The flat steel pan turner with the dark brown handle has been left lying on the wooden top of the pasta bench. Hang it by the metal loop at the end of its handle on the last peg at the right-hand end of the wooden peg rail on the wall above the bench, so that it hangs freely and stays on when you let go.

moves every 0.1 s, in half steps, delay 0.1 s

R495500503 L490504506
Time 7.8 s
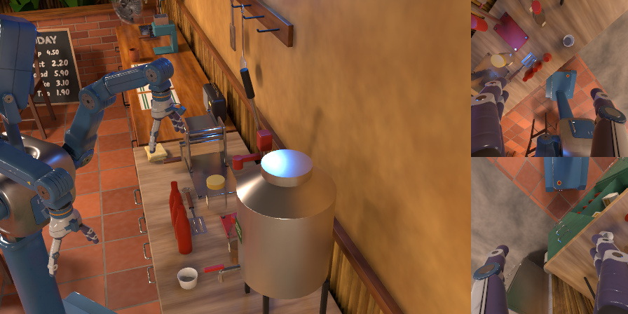C532 R381733497500600500550500587126t500425646i512574647m488574647e306669540 L438698594500600500450500413126t500575645i512426647m488426647e370673633

R495490503 L488494505e550534471
R495478503e544506474 L490482506e550520471
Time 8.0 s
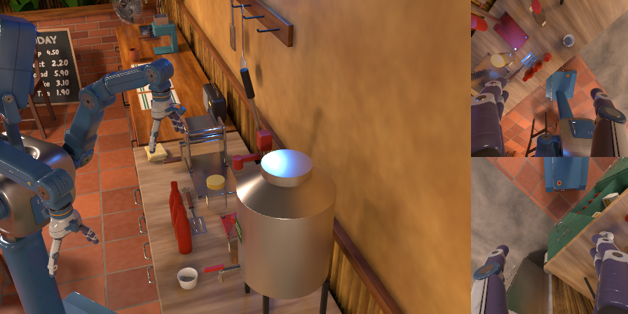C532 R381733497500600500550500587126t500425646i512574647m488574647e306669540 L438698594499600500450500413126t500575645i512426647m488426647e370673633

R498462501e546490474 L493468504e550504471
R498448501e546480474 L493456504e553496470
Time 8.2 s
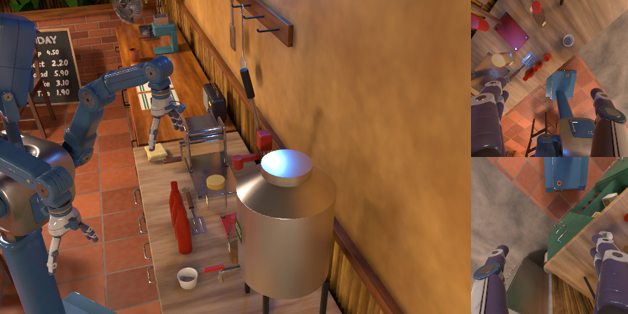C532 R381730497500600500550500587126t500425646i512574647m488574647e306667540 L438695594500600500450500413126t500575645i512426647m488426647e370672633

R495446503e544478474 L490452506e555496468
R495450503e543480476 L490454506e553498470
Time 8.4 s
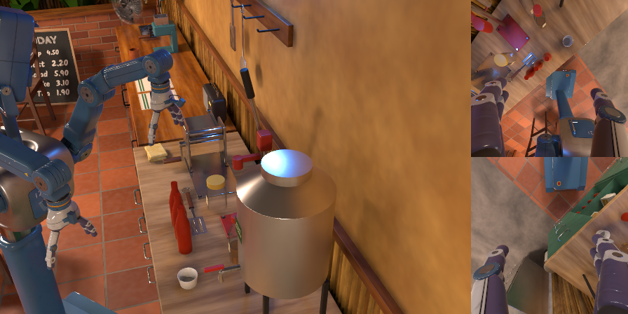C532 R381725497500600500550500587126t500425646i512574647m488574647e306662540 L438690594500600500450500413126t500575645i512426647m488426647e371667633

R495456503e544480474 L490464506e546490474
R495474503e546496474 L490482506e544504474
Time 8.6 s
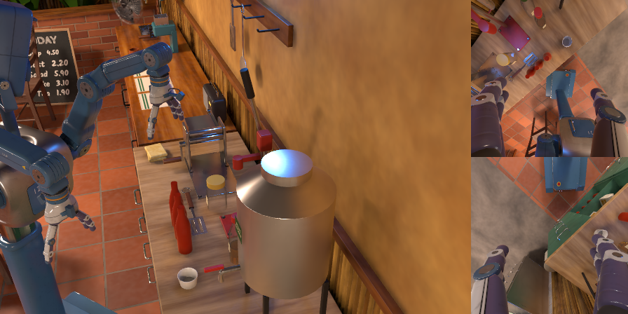C532 R381720497500600500550500587126t500425646i512574647m488574647e306657540 L438684594500600500450500413126t500575645i512426647m488426647e371663633

Re546516474 Le548528473
hold
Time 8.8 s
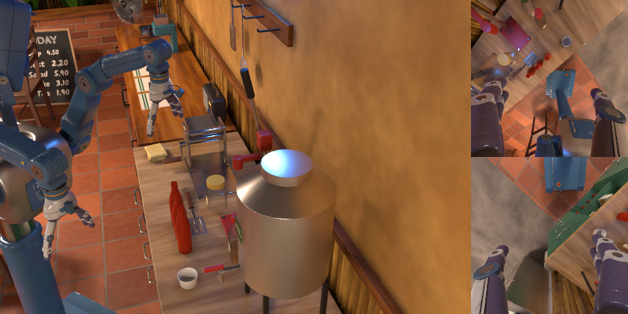C532 R381718497500600500550500587126t500425646i512574647m488574647e306653540 L438683594500600500450500413126t500575645i512426647m488426647e370658633

hold
hold
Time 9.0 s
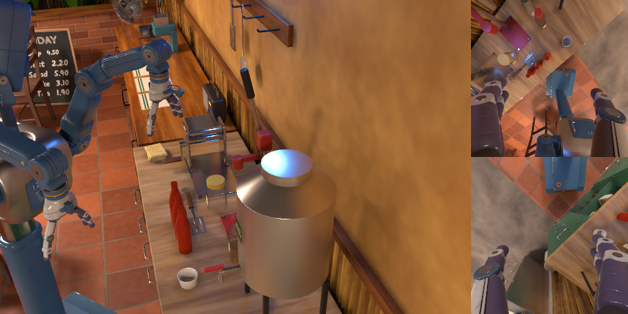C532 R381718497500600500550500587126t500425646i512574647m488574647e306653540 L438683594500600500450500413126t500575645i512426647m488426647e370658633

L490506508t500499500i500501500m500501500
L491516518500502502500t500488500i500512500m500512500
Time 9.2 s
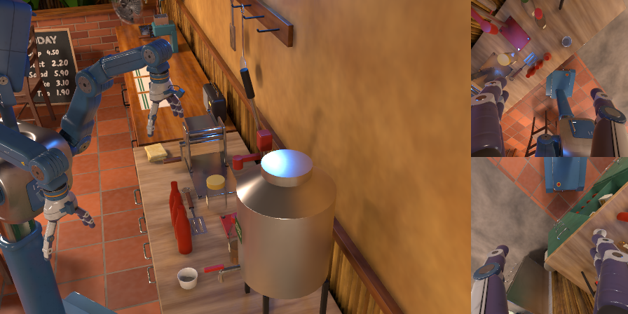C532 R381718497500600500550500587126t500425646i512574647m488574647e306653540 L438683594499600500450500413126t500575645i512426647m488426647e370658633

L494530532499504504500i500512500
L500548551500506508500t500489500i500511500m500511500
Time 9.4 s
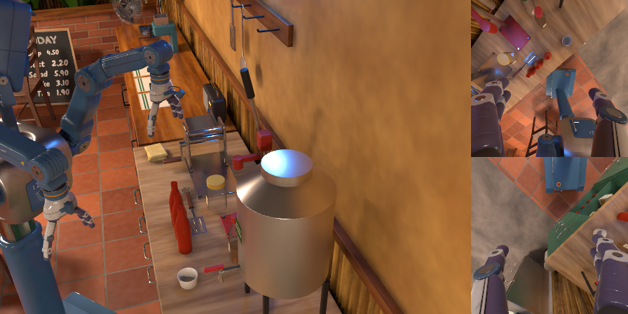C532 R381718497500600500550500587126t500425646i512574647m488574647e306653540 L438685596498600500449499414118t500569646i512433647m488433647e370658634

L502564566501508511500t500493499i500511499m500511499
L502576575501510511500t500494500i500511500m500511500
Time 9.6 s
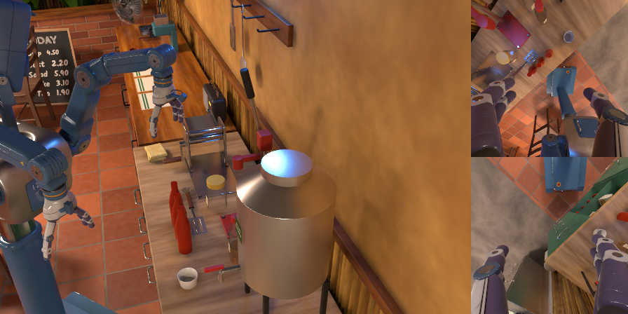C532 R381718497500600500550500587126t500425646i512574647m488574647e306653540 L439690601495600501447498415106t500562646i512439647m488439647e369656638

L500578574500510510500t500494500i500511500m500511500
L496580575500510510500t500494500i500512500m500512500
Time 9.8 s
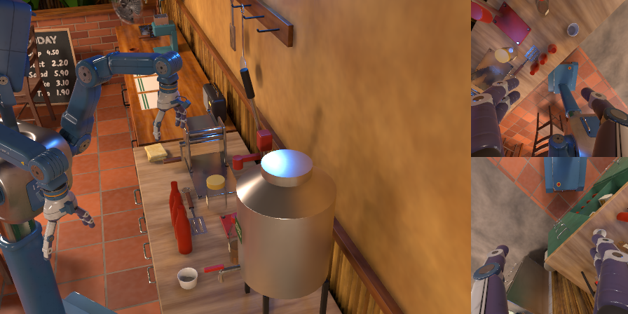C532 R381718497500600500550500587126t500425646i512574647m488574647e306653540 L439699608491600501444496417095t500559646i512446647m488446647e368655644

L494580573500510508500t500493500i500512500m500512500
L494582573500512508500t500492500i500512500m500512500
